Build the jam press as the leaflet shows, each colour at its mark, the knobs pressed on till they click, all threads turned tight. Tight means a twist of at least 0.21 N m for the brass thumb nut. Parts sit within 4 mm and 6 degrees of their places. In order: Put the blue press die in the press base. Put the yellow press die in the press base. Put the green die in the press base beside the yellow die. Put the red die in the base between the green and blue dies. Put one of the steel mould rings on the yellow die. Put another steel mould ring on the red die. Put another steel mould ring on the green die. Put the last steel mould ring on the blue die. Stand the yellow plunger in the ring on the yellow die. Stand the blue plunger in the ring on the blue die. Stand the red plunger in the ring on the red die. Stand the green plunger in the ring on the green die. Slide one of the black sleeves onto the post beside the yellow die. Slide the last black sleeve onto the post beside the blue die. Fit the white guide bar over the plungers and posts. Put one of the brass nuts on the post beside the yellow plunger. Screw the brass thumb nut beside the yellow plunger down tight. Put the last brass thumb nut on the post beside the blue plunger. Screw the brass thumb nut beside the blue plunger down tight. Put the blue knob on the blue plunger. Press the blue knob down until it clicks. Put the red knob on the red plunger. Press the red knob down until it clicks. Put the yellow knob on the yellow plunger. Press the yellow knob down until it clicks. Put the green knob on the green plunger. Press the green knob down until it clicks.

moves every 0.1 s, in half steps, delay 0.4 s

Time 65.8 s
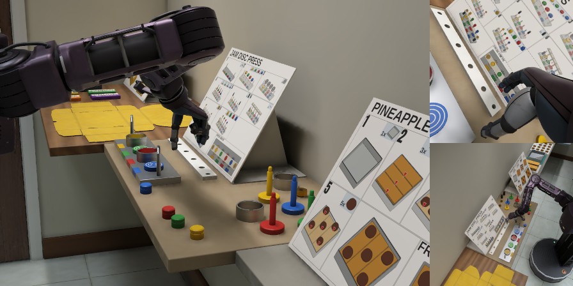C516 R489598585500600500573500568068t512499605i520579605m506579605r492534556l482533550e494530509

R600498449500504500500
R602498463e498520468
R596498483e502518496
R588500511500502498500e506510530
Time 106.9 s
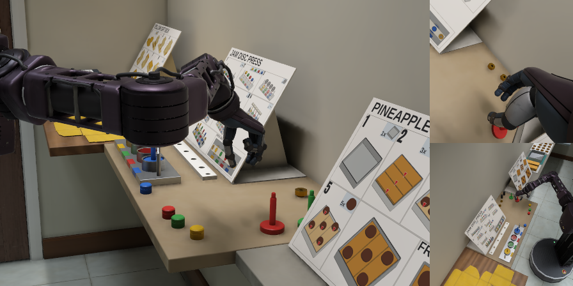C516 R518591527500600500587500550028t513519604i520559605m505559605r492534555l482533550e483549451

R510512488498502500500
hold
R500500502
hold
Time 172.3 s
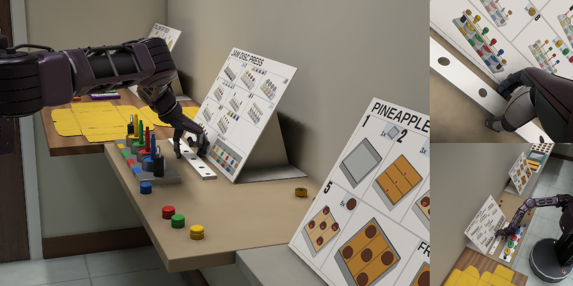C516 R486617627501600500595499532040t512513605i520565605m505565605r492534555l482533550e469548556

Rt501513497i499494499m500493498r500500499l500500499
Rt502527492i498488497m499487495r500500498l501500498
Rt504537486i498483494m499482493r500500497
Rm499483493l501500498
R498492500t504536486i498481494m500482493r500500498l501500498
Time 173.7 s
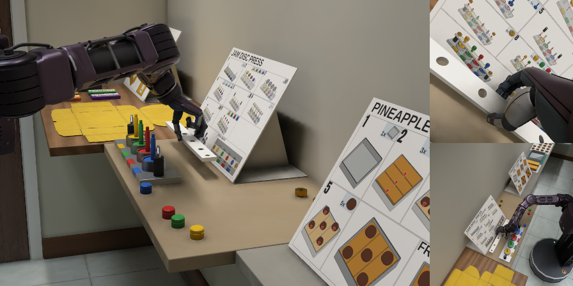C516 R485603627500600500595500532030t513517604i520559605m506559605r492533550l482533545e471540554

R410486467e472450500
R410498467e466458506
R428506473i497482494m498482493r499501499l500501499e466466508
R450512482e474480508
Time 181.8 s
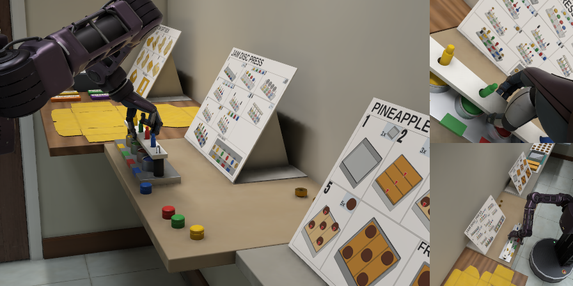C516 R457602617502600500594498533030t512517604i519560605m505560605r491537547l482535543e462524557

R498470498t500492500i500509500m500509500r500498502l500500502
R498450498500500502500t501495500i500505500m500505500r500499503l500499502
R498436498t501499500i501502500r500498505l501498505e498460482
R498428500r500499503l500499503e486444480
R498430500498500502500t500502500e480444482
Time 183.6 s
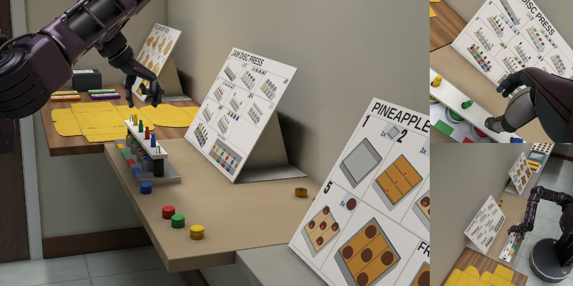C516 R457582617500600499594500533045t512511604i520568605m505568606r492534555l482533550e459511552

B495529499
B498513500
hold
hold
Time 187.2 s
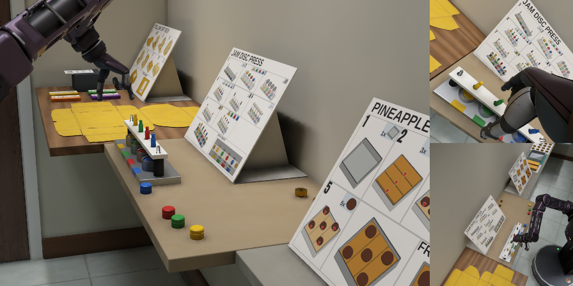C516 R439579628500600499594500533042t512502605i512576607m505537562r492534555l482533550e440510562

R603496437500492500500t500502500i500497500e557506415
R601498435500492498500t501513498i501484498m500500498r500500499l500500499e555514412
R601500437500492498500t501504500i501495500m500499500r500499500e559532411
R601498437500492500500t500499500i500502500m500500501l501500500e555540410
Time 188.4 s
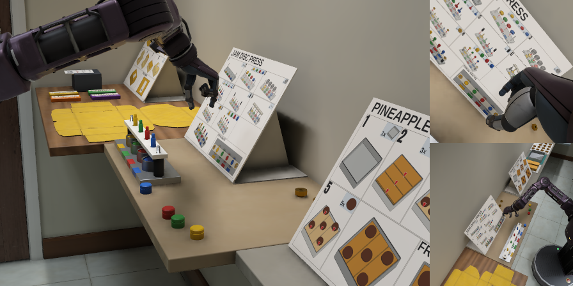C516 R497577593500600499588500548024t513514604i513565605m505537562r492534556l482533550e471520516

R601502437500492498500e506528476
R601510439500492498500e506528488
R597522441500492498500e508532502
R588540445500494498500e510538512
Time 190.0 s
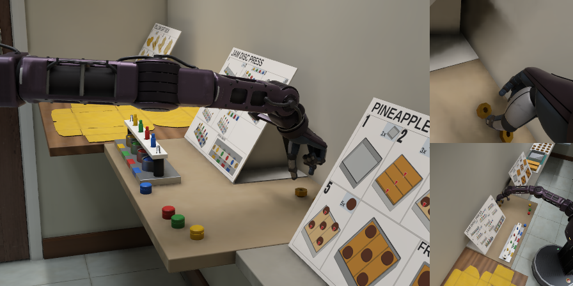C516 R551608560499600500578501563025t513514604i513565605m505537562r492534556l482533550e476551513

hold
hold
R496496500
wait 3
R496508500500496500500
R494520500500494500500
R494532500498494500500
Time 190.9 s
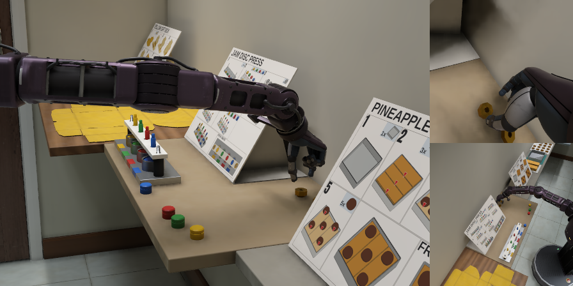C516 R551608560500600501578500563025t513514604i513565605m505537562r492534556l482533550e476552512

R496534498498496500500
R496532498
R496526500
hold
R496504500
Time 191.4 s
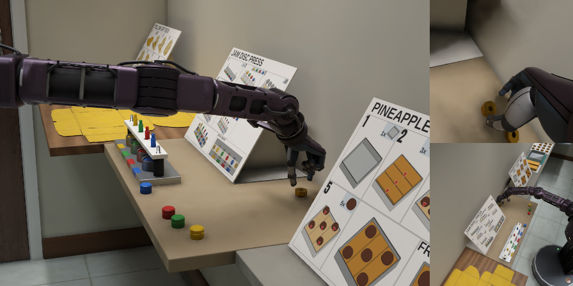C516 R550611560500600500576500565025t513514604i513565605m505537562r492534556l482533550e476554513

hold
hold
hold
Rt500506500i500495500
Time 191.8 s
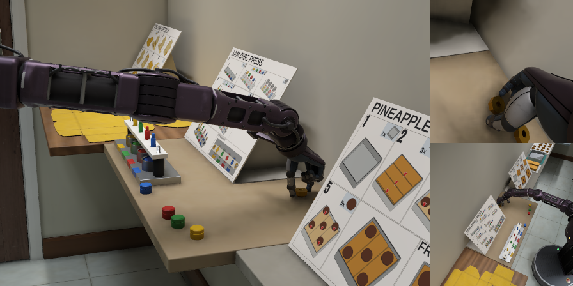C516 R550617560499600500575501566025t513514604i513565605m505537562r492534556l482533550e476558515

R498496500
Ri500495500
Rt500504500i500495500
Rt500503500
Rt500503500i500495500
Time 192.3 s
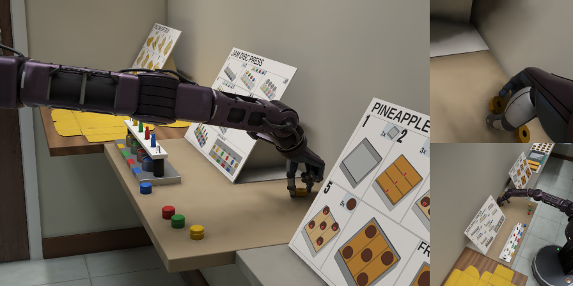C516 R550617560500600500575500566021t513517604i513563605m505537562r492534556l482533550e476558515

Rt500504500i500495500
Rt500503499i500497499
Rt501510497i501490497m500500498r500500498l501500498
Rt501517495i502483494m500500497
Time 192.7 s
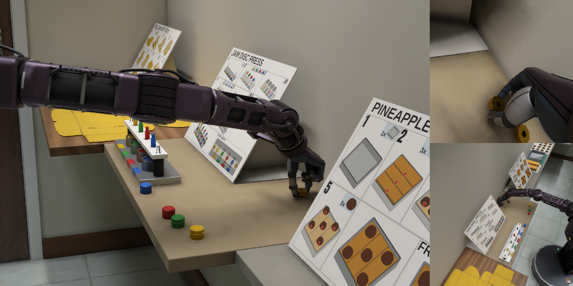C516 R550617560500600500575500566013t513521604i513557606m505536562r492534556l482533550e476558516

R496494498t502519494i503482494r500500497l501500498
R496480500i503482494m500500497l501500498
R496462500r500500498
R490434502m500500497r500500498l500500498e504454472
R484412504r500500498l500500498e504438462
R470398510e498428454
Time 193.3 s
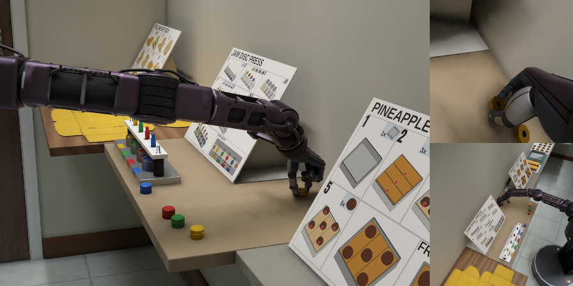C516 R550617560500600500575501566011t513523604i513556605m505537560r492534554l483533548e476558515

R454402520m500500498r500500498l500500498
R434416529500500500500
R420432535
R404454541m500501498r500501498l500501499
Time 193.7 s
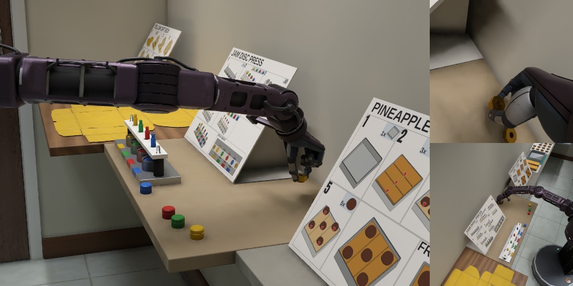C516 R549606560500600500575500566011t513523604i513556605m505537556r492534551l482533546e476550511

R394472547
R390488553e494474488
R391496559500502502500e496476506
R391498565e498478522
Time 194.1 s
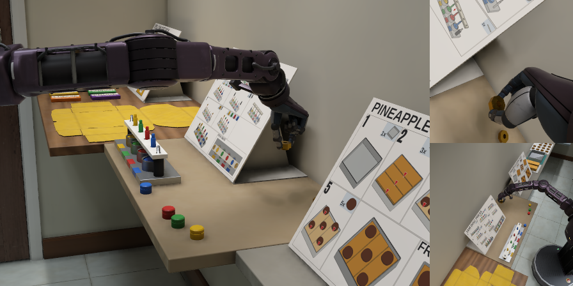C516 R539590565500600500575500566011t513523604i513556605m505537555r492534549l482533544e475539501

R395500569e500482534
R399498573e500480550
R403500577e499482562
R407500581500500500500e495482574
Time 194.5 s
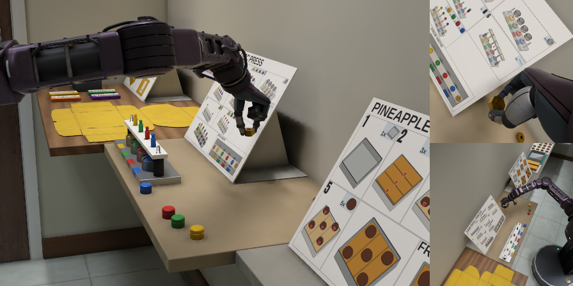C516 R519586575501600500576500565011t513523604i513556605m505538553r492534548l482534544e474533498

R409500585e491482582
R411498587e485482592
R415498589e481486594
R419498591502502500500e475492598
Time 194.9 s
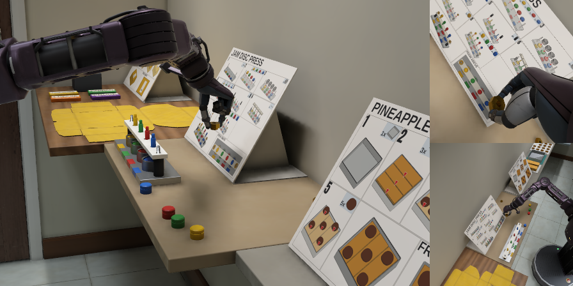C516 R500587589500600500576500565011t513523604i513556605m505538553r492534548l482534544e474529507

R421500593e467494600
R421498593t500518495r500501499l500501499
R421498593500500500500
R419498593
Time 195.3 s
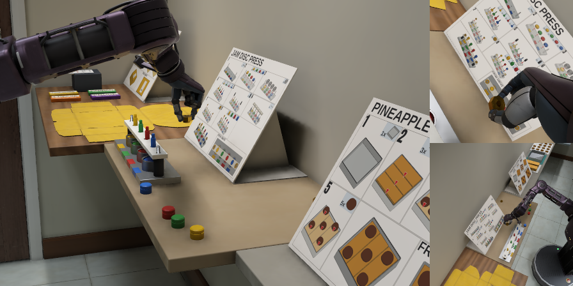C516 R483587605500600500576500565011t513523604i513556605m505538553r492534548l482534544e471526524

R419500593e439506597
R421502593
R423504591502502500500
R427510585t503518494r499501500
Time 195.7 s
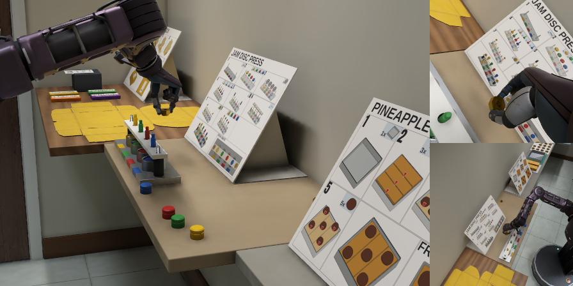C516 R468587623500600500577500564011t512523604i513556605m505538553r492535547l482535543e464525543

R435514575
R456520552
R474522530
R490516510
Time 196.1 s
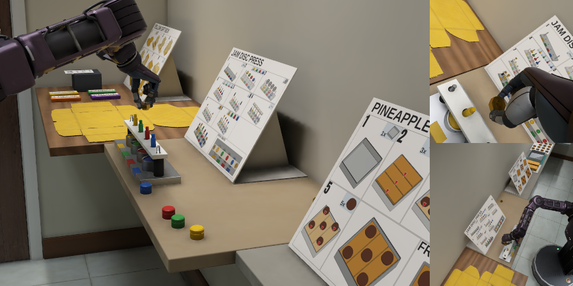C516 R454587641500600500577500564011t511523604i513556605m505538553r492535547l482535543e452528562

hold
hold
hold
R498498500
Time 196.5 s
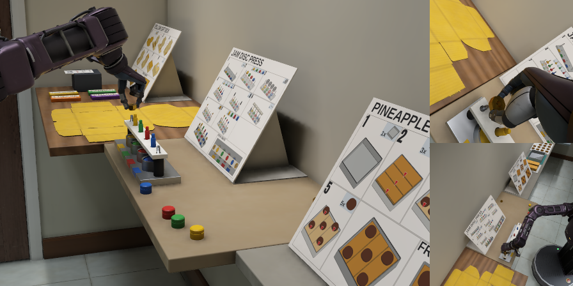C516 R444591653500600500577500563011t512523604i513556605m505538553r491536547l482535543e442534572

hold
R498504500
R500508500e504518502
R500514500e506526502
R500516498
R498516498
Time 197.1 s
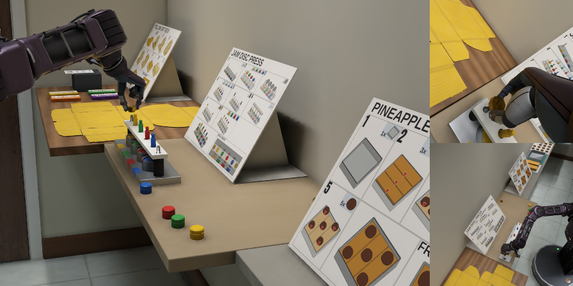C516 R444592653500600500577500563011t512523604i513556605m505538553r491536547l482535543e441535572

R498514498
R498512500
R498510500
hold
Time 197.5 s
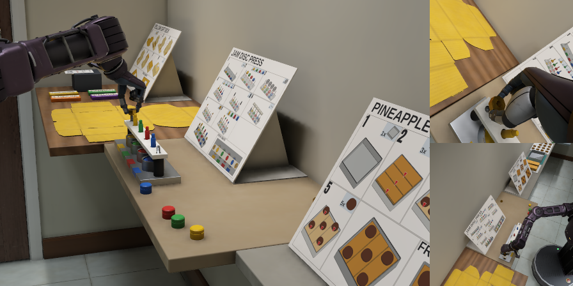C516 R444594653500600500577500563011t512523604i513556605m505538553r491536547l482535543e442538572

hold
hold
hold
R500500500t502514496i502486496
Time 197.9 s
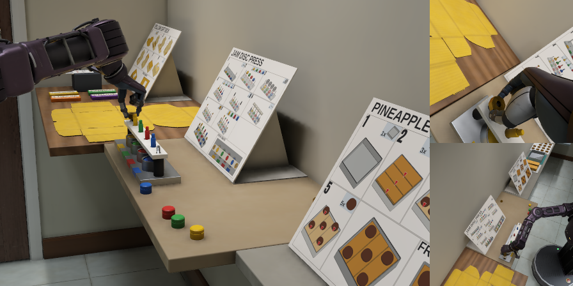C516 R444597653500600500577500563011t512523604i513556605m505538553r491536547l482535543e442540573

Rt501505499i501495499
Rt500499500i500501500
Rt500497500i500504500
Rt500496500i500505500
Rt500488500i500512500m500499504r500498502l500499503
Ri500509500m500499506r501497503
R496498498t500494500m500499506r500500504l501498505
Rm500500505r500500504l500500503
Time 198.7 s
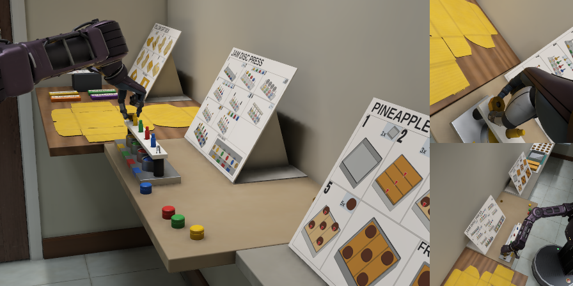C516 R444597653500600500577500563015t512520604i513557605m505538553r491536547l482535543e442540573

Rl500500503
R500498504m500500502
R510498520r500500502
R518500538m500500501e468534524
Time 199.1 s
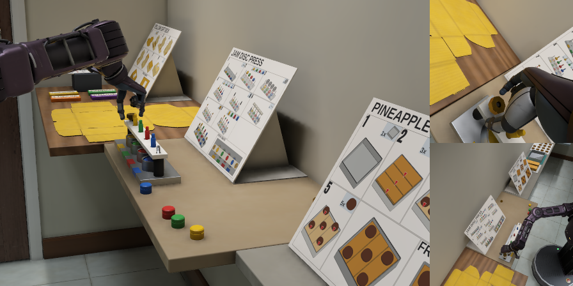C516 R444597653500600500577500563030t512510604i513568605m505536558r492534550l482534546e442540573

R518500540r500500502l501500501e462540530
R516500530500500498500t501503500e468532520
R520500518t501508500e478518516
R528502508t500510500l500499501e490516508
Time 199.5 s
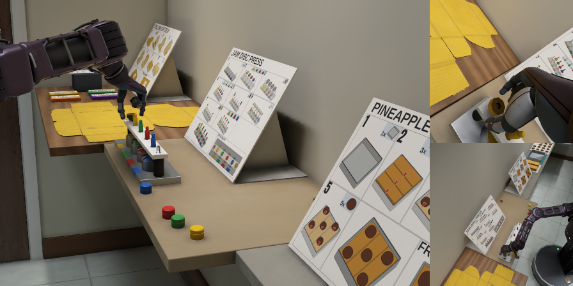C516 R445597654500600500577500563030t512510604i513568605m505536562r492534553l481534549e441541573

R530502496t498511500e508512498
R530500486t495510500e526508486
R522496476t491508499
R512498470t489502499
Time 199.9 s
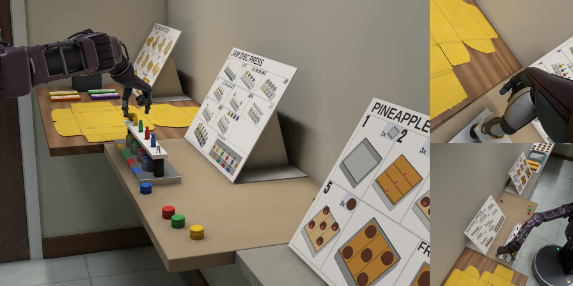C516 R448597661500600500577500563037t515503604i513568605m505536562r492534555l482534550e434547578

R496502468t491498500
R486500472t494494500
R476500484t498493501
R472500496t501492501
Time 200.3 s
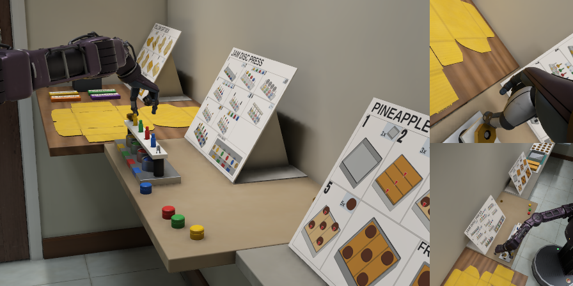C516 R453597660500600500578500563023t517517604i513568605m505536562r492534555l482533551e437548576

R472500506t502494501
R474498516t505495500
R480498524t508496500
R488498528t510499501
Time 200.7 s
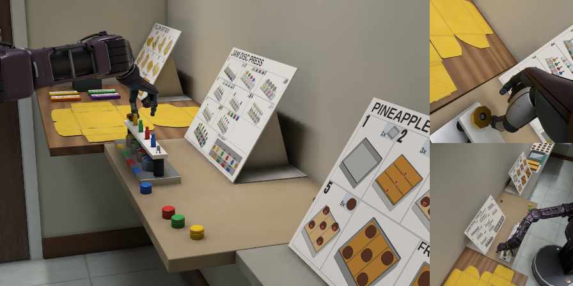C516 R452598655500600500577499563025t508515604i513568605m505536562r492534555l482533551e443547572

R500500528t512504501
R514500524t512509501
R524500514t507511500
R530498504t503512500
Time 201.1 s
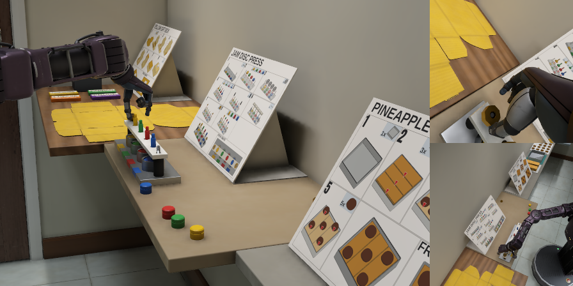C516 R448598657500600500577500564036t504504603i513568605m505536562r492534555l482533551e440547574

R528498490t498511500
R522500482t496509500
R512500474
R502500470t493500500
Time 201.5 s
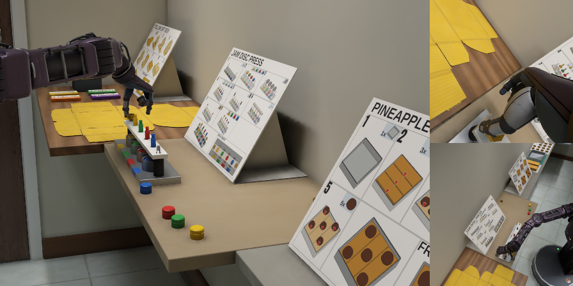C516 R449598661500600500577500564036t519504604i513568605m505536562r492534555l482533551e435549578

R490500470t491496501
R480500476t489491501
R470500488t491487501
R468502500t495484501
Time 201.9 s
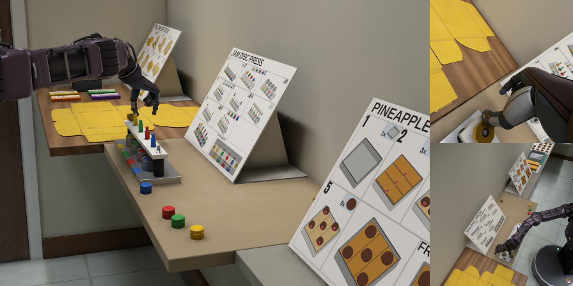C516 R453598659500600500577500563021t522518604i513568605m505536562r492534555l482533551e439549576

R470502514t499485501
R474502520t504488501
R484500526t508493501
R494500528t511499501
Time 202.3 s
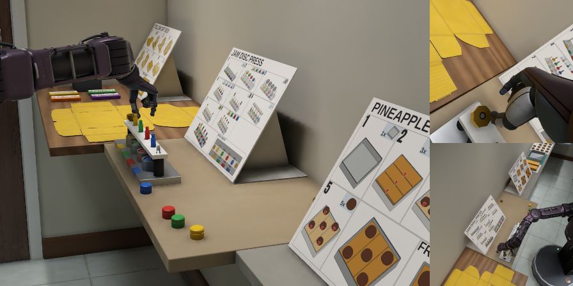C516 R451597655500600500578499563020t509520603i513568605m505536562r492534555l482533551e444547572

R508498524t511504501
R520498518t509509501
R528500506t505512500
R528500496t500514500
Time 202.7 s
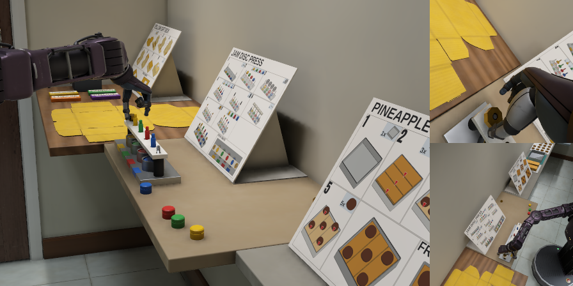C516 R447598657500600500577500564039t504501604i513568605m505536562r492534555l482533551e439548575

R526500484t497513500
R520500474t495511500
R508500468t491506500
R494500468t491500500
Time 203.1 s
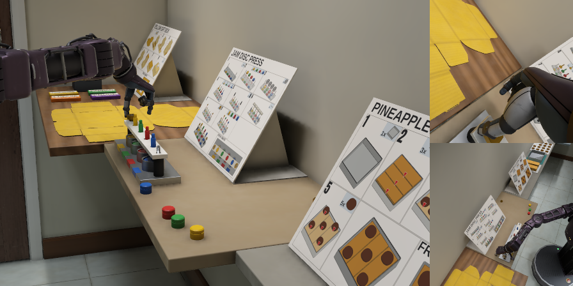C516 R449598661500600500577500564039t519501604i513568605m505536562r492534555l482533551e434550578

R482500474t489494501
R474502484t490490501
R468502496t493487501
R468502506t497486501
